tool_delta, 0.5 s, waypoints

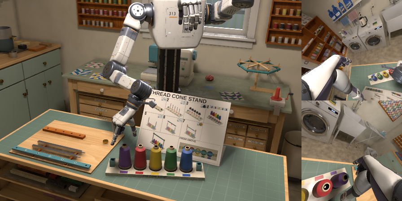R -102 679 1134, 0 100 0, -77 0 -64, 71, tips 15 -12 123, 15 105 124, 6 44 75, -10 40 66, -21 39 59. L 135 205 1213, 0 100 0, -16 0 99, 96, tips 15 12 123, 21 -106 124, 4 -106 125, -13 -107 122, -28 -104 102. Base. Camera 840, 1 40 92, 100 -2 0

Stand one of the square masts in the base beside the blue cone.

R496503488499497498478t500517502i500485502m500500500r500500500l500500499 L500500500 B500500500
